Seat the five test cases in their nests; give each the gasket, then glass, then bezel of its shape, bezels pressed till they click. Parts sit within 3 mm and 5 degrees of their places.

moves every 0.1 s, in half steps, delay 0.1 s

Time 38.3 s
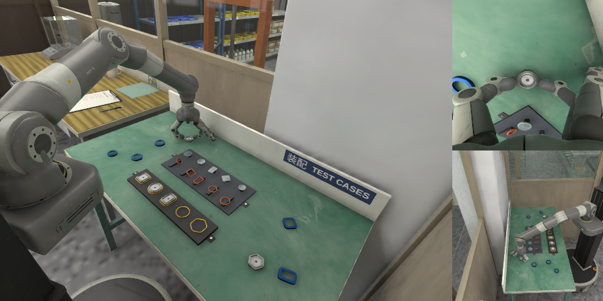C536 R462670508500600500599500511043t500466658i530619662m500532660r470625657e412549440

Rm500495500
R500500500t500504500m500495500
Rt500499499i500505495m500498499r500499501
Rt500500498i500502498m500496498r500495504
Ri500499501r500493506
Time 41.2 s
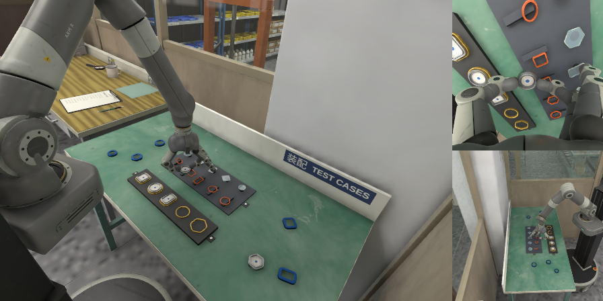C536 R469657427501600500593499537033t500471658i530605671m500527660r470606671e426500408

R507500395500490502500e549476446
R507502395498492500500e552480442
R508506399498492500500e557486443
R506516411498492500500e561496446
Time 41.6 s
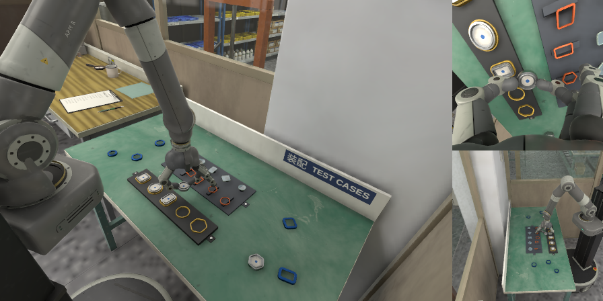C536 R470657406500600500590500543033t500471658i530605671m500527660r470606671e435496398

R505524428498494500500e562506452
R504528453500496500500e555514466
R501524473500498500500
R500514488
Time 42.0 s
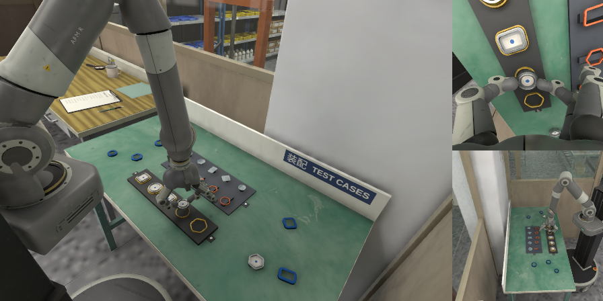C536 R472662391500600500588500548033t500471658i530605671m500527660r470606671e449496387

hold
hold
R498504500
R498512500
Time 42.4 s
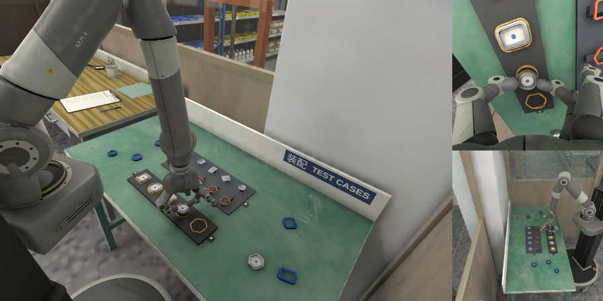C536 R472663389500600500588500548033t500471658i530605671m500527660r470606671e451498386

R500516500
R500514500t500502500m500497499
R500510500t500501500m500499500
R500506500t500499500m500501500
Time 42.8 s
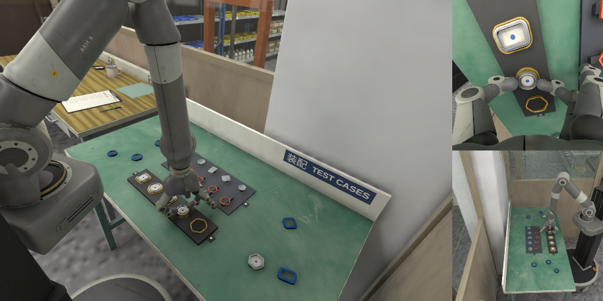C536 R471666389500600500588500548033t500471658i530605671m500527660r470606671e455500386

R500502500t500497500m500502500
Rt500496500m500504500
Ri500502499m500504500r500502499
Ri500510493r500510493
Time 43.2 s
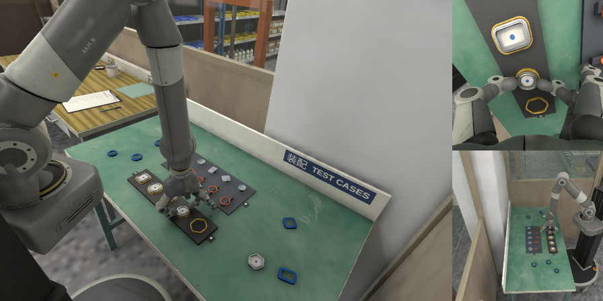C536 R472667389500600500588500548037t500469658i530605671m500528660r470606671e456501385

Ri500514490r500513490
Ri500513490r500512491
R500498500t500497500i500510492m500503500r500510492
R500492500i500507495
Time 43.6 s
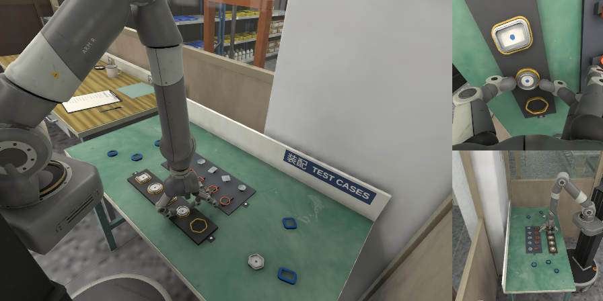C536 R472667389500600500588500548042t500467658i530619662m500531660r470619661e456500385

R502482498m500502500r500504497
R512468490500496500500i500502498
R527458481500494500500
R548462465500492500500i500502498
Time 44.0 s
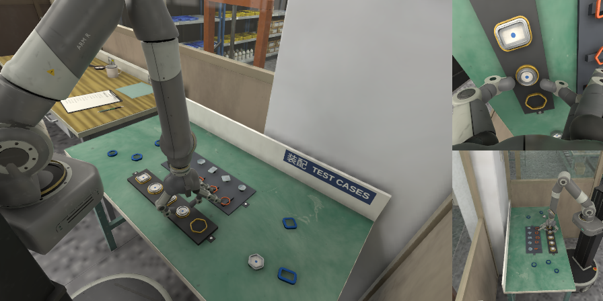C536 R473663388500600500587500549046t500464658i530624658m500534660r470625657e452497385

R568472451500490500500i500504496r500501499
R581486442500486500500
R585496440500484500500r500502498
R587500439498486500500
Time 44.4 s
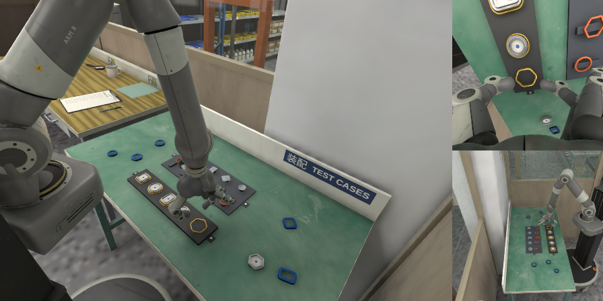C536 R489657377500600500582500557046t500464658i530622660m500534660r470623659e455496377

R588500437498486500500
R586500437500484500500e541524470
R586500437500486498500
R587502439500486498500
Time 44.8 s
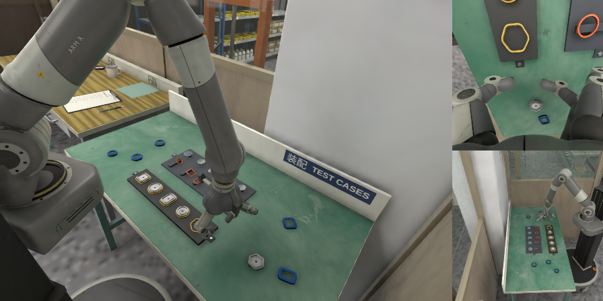C536 R509657363499600500575500567046t500464658i530622660m500534660r470623659e465501370

R585506442500486500500
R577514445500486500500
R565524454500488498500
R545530467500492498500
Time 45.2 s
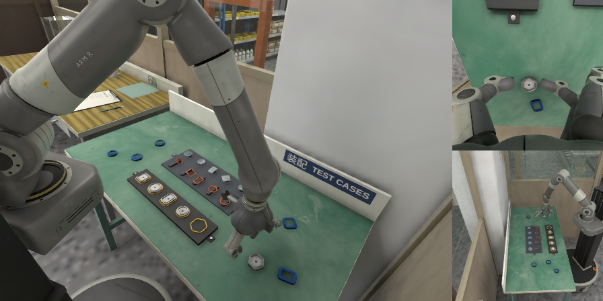C536 R525658351499600500568501574046t500464658i530622660m500534660r470623659e472507364

R527528481500496498500
R513516492
hold
hold
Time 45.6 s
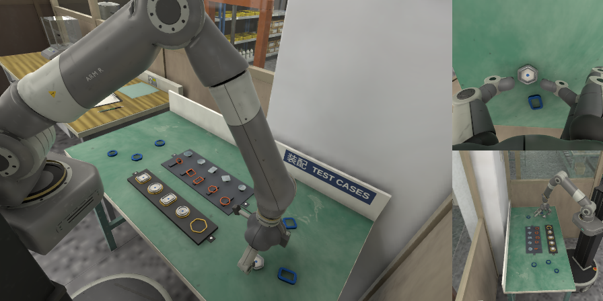C536 R532664346499600500565501576046t500464658i530622660m500534660r470623659e478513361

hold
R500508502
R500516502
R498520500
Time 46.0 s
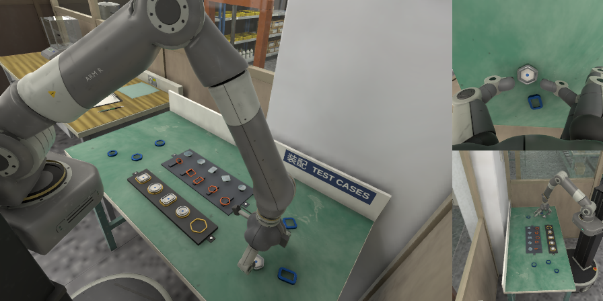C536 R532665347500600500565500576046t500464658i530622660m500534660r470623659e478514361

R498522498
R500518498
R500514500t500503500i500503497m500496500r500502498
R500508502m500495500
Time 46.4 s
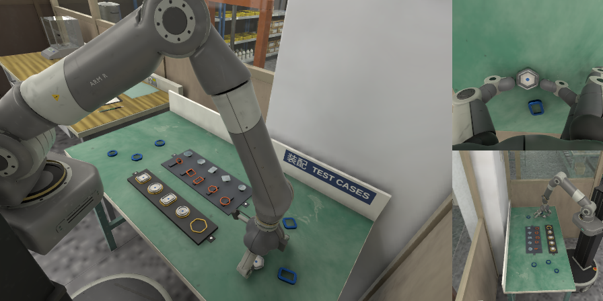C536 R532669346500600500565500576046t500464658i530622660m500534660r470623659e481517360

R500504502t500503500m500495500
Rt500506500m500495500
Rm500495500
Rt500501500m500499500
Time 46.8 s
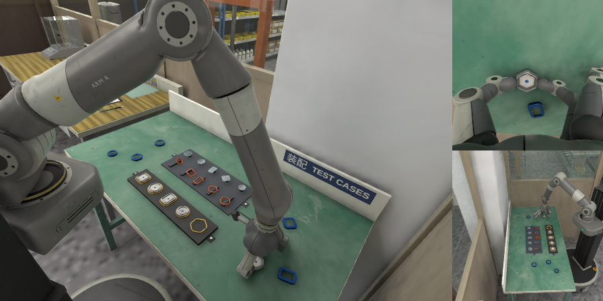C536 R532670347500600500565500576038t500468658i530621660m500529660r470622660e481517360

Rt500502499i500501499m500495498r500499500
Ri500498502r500497503
Rt500503498i500496503m500495498r500496504
Ri500496503r500497502
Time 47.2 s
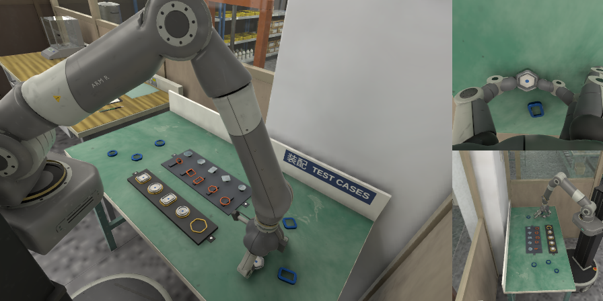C536 R532670347500600500565500576037t500468658i530619662m500528660r470618662e481517360

hold
R500498500i500495504r500498502
R500490500
R498476500
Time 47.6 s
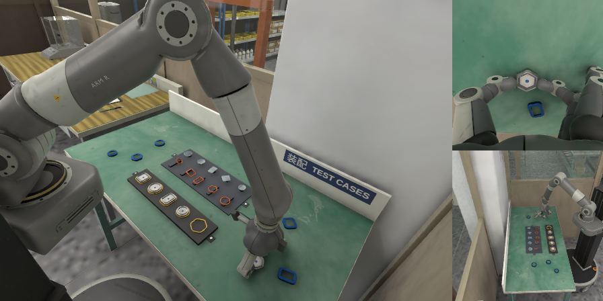C536 R532670347500600500565500576037t500468658i530615665m500528660r470612668e481517360

R487458506500504500500t500503499i500500499r500501499
R472446515500508500500
R456450528500516500500r500499501
R440464539500522500500r500497502
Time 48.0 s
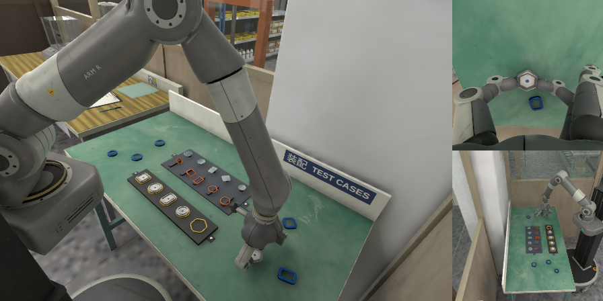C536 R529662348500600500567500574037t500468658i530610669m500528660r470614666e476510362

R429480546500524500500
R425494548500526502500r500499500
R424500551500528502500r500499500
R422502551500528502500r500498501
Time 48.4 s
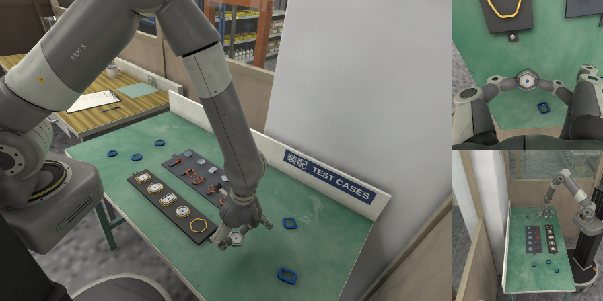C536 R514657358501600500580499560037t500468658i530608670m500528660r470611668e466502368

R422502551500526502500r500495503e463482541
R423504549500526502500
R431512545500524500500
R442522537500520500500
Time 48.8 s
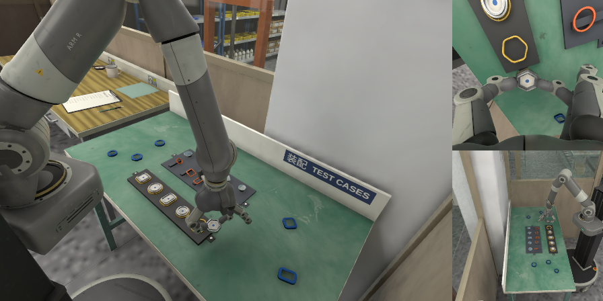C536 R495658370500600500592500540037t500468658i530608670m500528660r470607670e457497378

R460526526500514502500
R477526516500508502500
R489516506
R496504503
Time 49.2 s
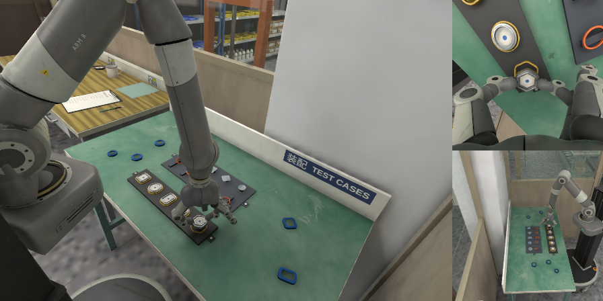C536 R487663375500600500595500531037t500468658i530608670m500528660r470606670e458499380

hold
R500500500
hold
R500506500
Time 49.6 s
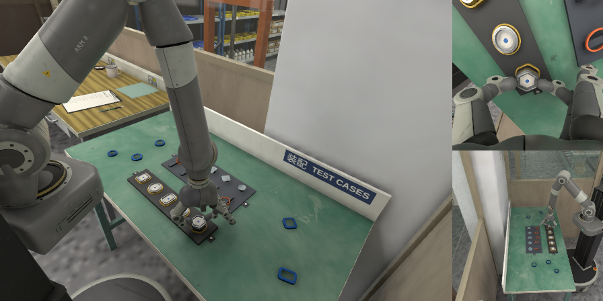C536 R487663375500600500595500531037t500468658i530608670m500528660r470606670e458500380

R500512500
R500516500
R500516500t500502499i500505497m500497499
R500510500t500501500i500502499m500499500
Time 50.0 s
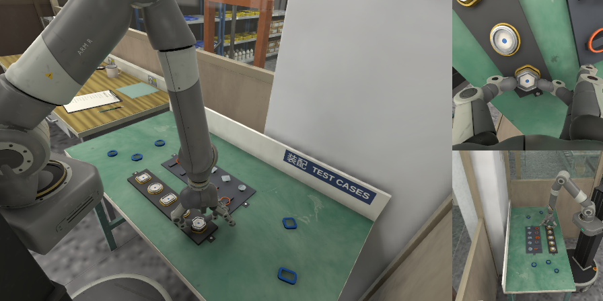C536 R487666375500600500595500531037t500468658i530608670m500528660r470606670e461501379

R500504500t500499500i500499500m500501500
R500502500t500497500i500498501m500502500
Rt500496500i500498501m500504500
Ri500501500m500504500
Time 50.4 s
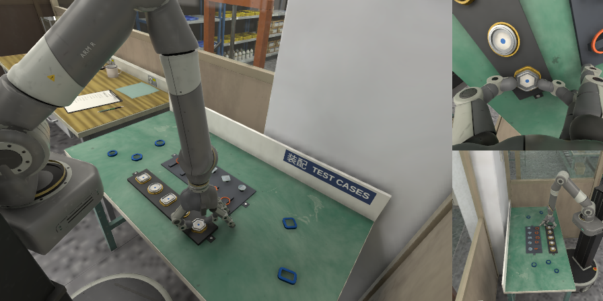C536 R487667375500600500595500531038t500467658i530608670m500529660r470606670e462502379

Ri500507496r500507496
Rt500499500i500511492m500502500r500512492
Rr500514490
R500498500r500511491
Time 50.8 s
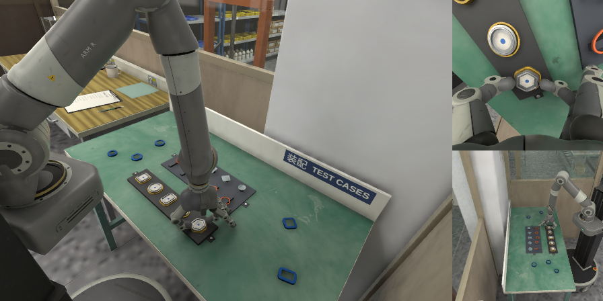C536 R487667375500600500595500531045t500464658i530614666m500533660r470612667e462502379

R500490500i500505496r500507494
R500480502500502500500i500505496r500504496
R506468509500506500500i500505496r500503498
R515460518500512500500t500503500i500505495m500497500
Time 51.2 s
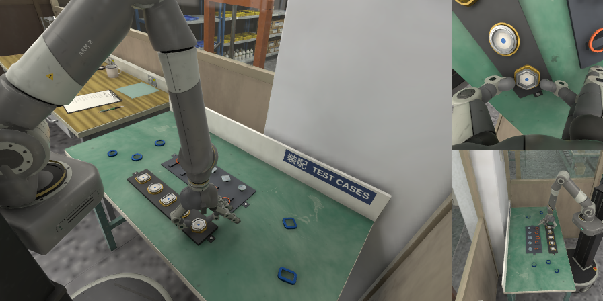C536 R487665376500600500595500530046t500464658i530619662m500533660r470623658e460501379

R527462534500520500500t500501500m500497499
R537472546500528500500t500505498i500500499m500490496r500495504
R542486553498534500500t500502500i500504496m500498500r500499500
R547496558498536500500t500507498i500503497m500493498r500496503
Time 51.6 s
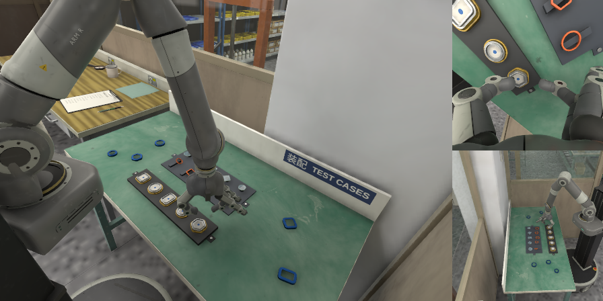C536 R492657383500600501599500515041t500466658i530619662m500530659r470624658e451498388

R548502560500536500500t500500501i500509492m500503502r500503497
R547506556500536498500r500503498
R542516551500532498500t500498501i500508493
R535524545502526500500i500504497
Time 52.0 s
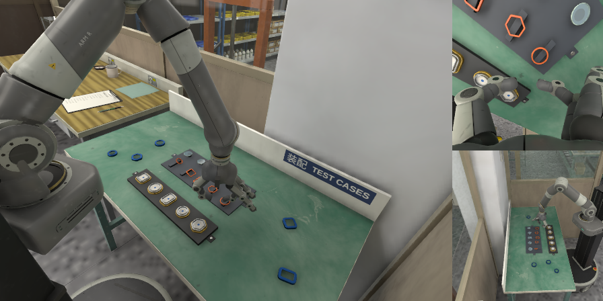C536 R504658397500600500599500484037t500468658i530623658m500528660r470625657e448508403

R524528532502518500500i500501499
R515528518500512498500
R505518507
hold
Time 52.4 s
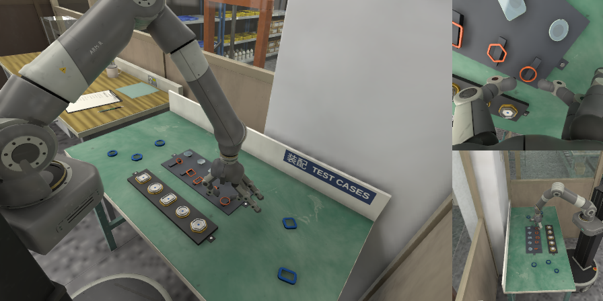C536 R509663403500600499596500471038t500468658i530625657m500529660r470625657e450514408

R500498500502500500500
hold
R500502500
R500508500
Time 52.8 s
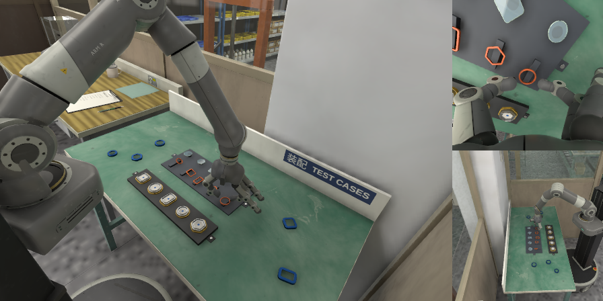C536 R509664403500600500596500471038t500468658i530625657m500529660r470625657e451515408

R500512500
R500516498
R500516498
R500512500
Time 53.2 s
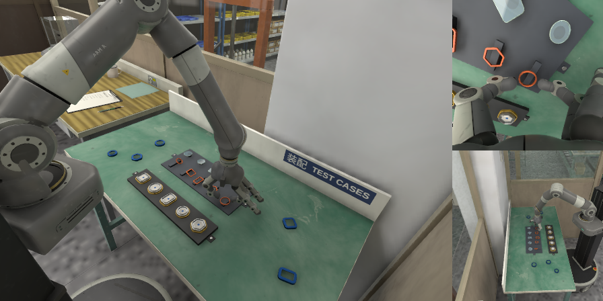C536 R509667403500600500596500471038t500468658i530625657m500529660r470625657e453517408

R500506502
R500502500
hold
hold
Rt500505500m500496500
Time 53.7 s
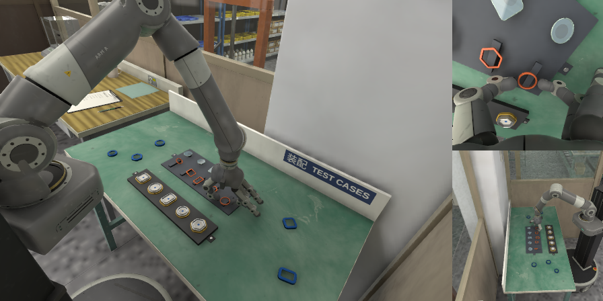C536 R509668403500600500596500471038t500468658i530625657m500529660r470625657e453517408

Rt500506500m500495500
hold
Rt500501500i500498502m500499500r500499501
Rt500501500i500499500m500499500r500499500
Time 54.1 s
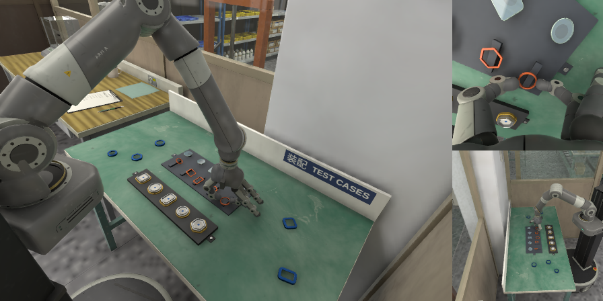C536 R509668403500600500596500471029t500473658i530625657m500525660r470625657e453517408

Rt500499500i500499501m500498500r500499501
Ri500498502r500497502
Ri500499501m500498500r500495505
Rt500501500i500498501m500498500
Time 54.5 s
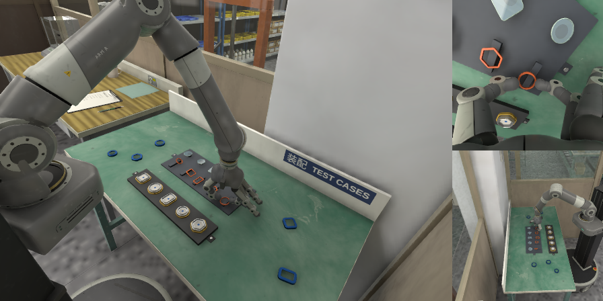C536 R509668403500600500596500471028t500472658i530622659m500523660r470622659e453517408

Ri500498502r500495504
Rm500498500r500498502
Ri500497503
Ri500499501
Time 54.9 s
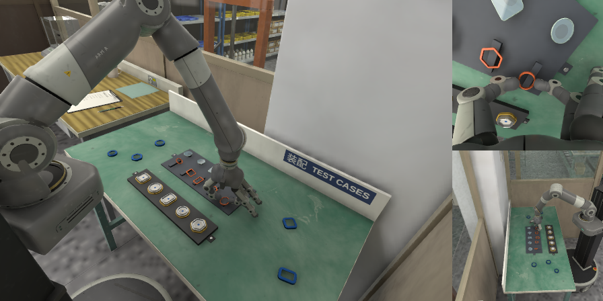C536 R509668403500600500596500471026t500473658i530620661m500522660r470618663e453517408

Rt500501500i500501499r500502498
Rr500503497
Ri500503497
Ri500504496r500503497
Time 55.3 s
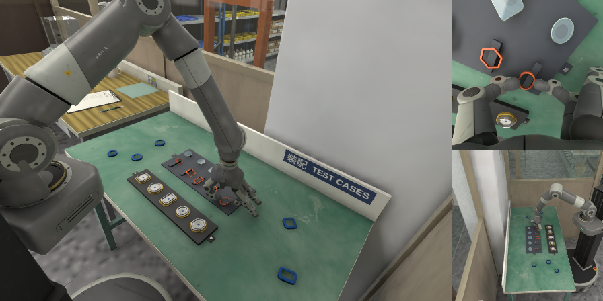C536 R509668403500600500596500471025t500473658i530619662m500521660r470620661e453517408

Rt500501499i500505496m500501500r500503498
R500498500t500502500i500506494r500503497
R500494500r500503498
R500486500
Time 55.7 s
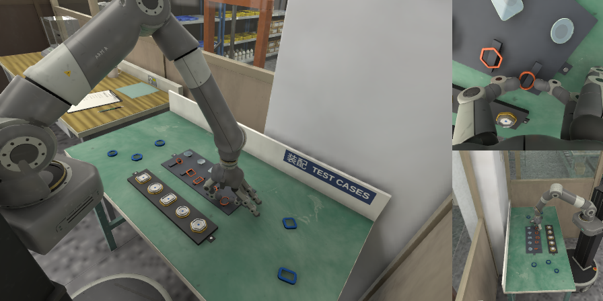C536 R509668403500600500596500471024t500475658i530620661m500522660r470623658e453517408

R500480500i500505496
R498478500e484490503
R500478500
R500484500i500504496
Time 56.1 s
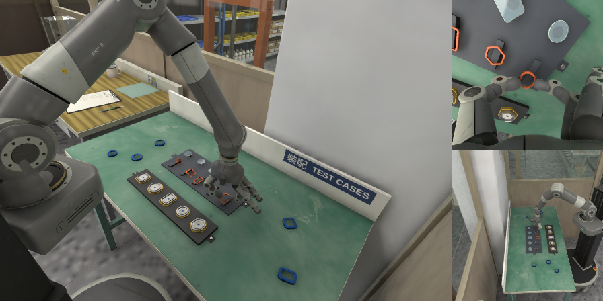C536 R509663403500600500596500471024t500475658i530622659m500522660r470625657e450514408

hold
hold
R500500500i500504496
hold
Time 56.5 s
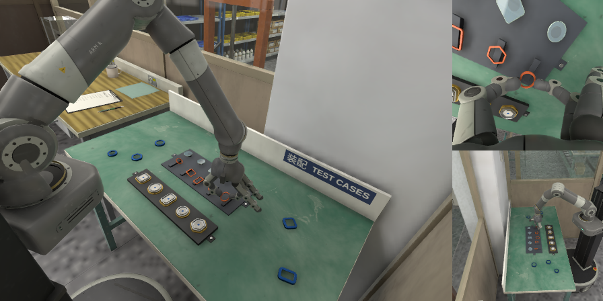C536 R509662403500600500596500471024t500475658i530621660m500522660r470625657e449514408

R492496501
R478492504500502500500
R459488510500506500500
R435482514498508500500
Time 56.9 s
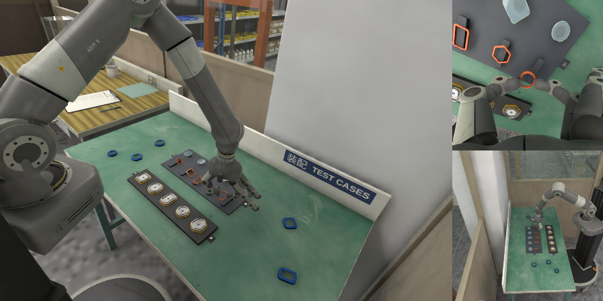C536 R504660404500600500595500469024t500475658i530622660m500522660r470625657e446511408

R418480517498508500500
R406482519498510502500
R404488518498510502500
R404496518498510502500
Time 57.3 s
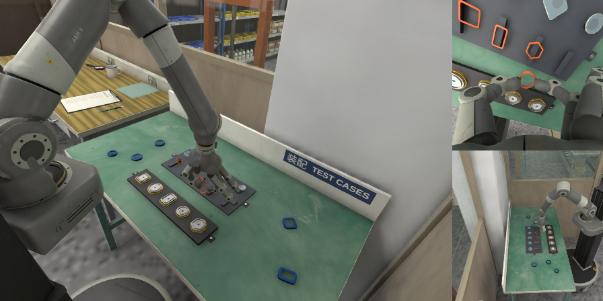C536 R484657408500600499592500462024t500475658i530622660m500522660r470625657e432503409

R404500520496510503500
R404500520496510501500
R404502520498510500500
R404502520498510502500
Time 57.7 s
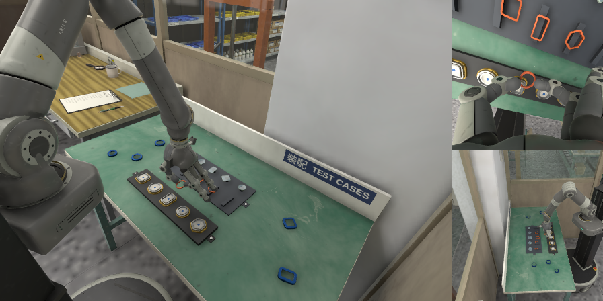C536 R465657412499600497590499456024t500475658i530622660m500522660r470625657e421500410

R410506517498510502500
R419514515498508502500
R437518513500506502500e468508514
R461520509500504502500e484512515
